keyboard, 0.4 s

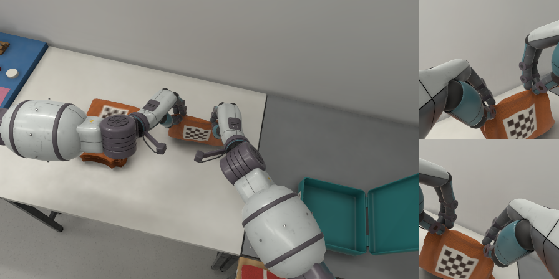R 77 810 494, -20 89 42, 14 -40 91, 0, tips 22 53 151, 30 69 154, 6 66 152. L -36 809 518, 37 88 29, -26 40 -88, 0, tips 23 -50 152, 29 -70 155, 6 -68 154. Base. Camera 986, 6 88 47, 100 -7 0

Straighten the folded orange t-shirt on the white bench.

R> a10 f26 s42 i1 L> a10 f27 s43 i1
